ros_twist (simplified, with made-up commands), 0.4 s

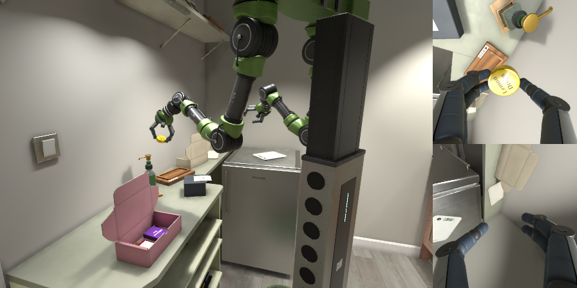R 530 -269 359, 87 -1 -50, 40 61 68, 57, tips 0 -37 145, 12 36 146, -12 37 146. L 657 276 286, 38 0 -93, 57 78 24, 46, tips 0 31 145, 12 -31 147, -12 -32 147. Base. Camera -481 867 540, 74 -63 -23, -65 -76 0

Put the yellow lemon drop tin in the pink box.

right_twist: {linear: {x: -0.002, y: 0.004, z: 0.002}, angular: {x: 0.00, y: 0.00, z: 0.00}}
right_gripper: {position: 0.057}
right_thumb: {thumb_x: 0.000, thumb_y: 0.000, thumb_z: 0.000}
right_index: {index_x: 0.000, index_y: 0.000, index_z: 0.000}
right_middle: {middle_x: 0.000, middle_y: 0.000, middle_z: 0.000}
left_twist: {linear: {x: -0.002, y: 0.004, z: 0.000}, angular: {x: 0.00, y: 0.00, z: 0.00}}
left_gripper: {position: 0.031}
left_thumb: {thumb_x: 0.000, thumb_y: 0.000, thumb_z: 0.000}
left_index: {index_x: 0.000, index_y: 0.000, index_z: 0.000}
left_middle: {middle_x: 0.000, middle_y: 0.000, middle_z: 0.000}
cmd_vel: {linear: {x: -0.120, y: 0.135}, angular: {z: 0.606}}
